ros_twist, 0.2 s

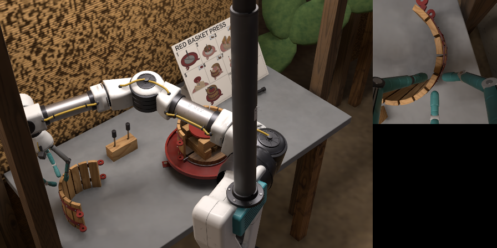R 648 18 128, -20 -9 -98, 89 40 -22, 30, tips 0 -21 200, 18 10 199, -19 10 200. Base. Camera -368 790 1422, 42 -62 -66, -84 -55 -1

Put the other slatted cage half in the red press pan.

twist: {linear: {x: -0.006, y: 0.000, z: -0.029}, angular: {x: 0.00, y: 0.00, z: 0.00}}
gripper: {position: 0.030}
thumb: {thumb_x: 0.000, thumb_y: 0.000, thumb_z: 0.000}
index: {index_x: 0.000, index_y: 0.000, index_z: 0.000}
middle: {middle_x: 0.000, middle_y: 0.000, middle_z: 0.000}
cmd_vel: {linear: {x: 0.000, y: 0.000}, angular: {z: 0.00}}
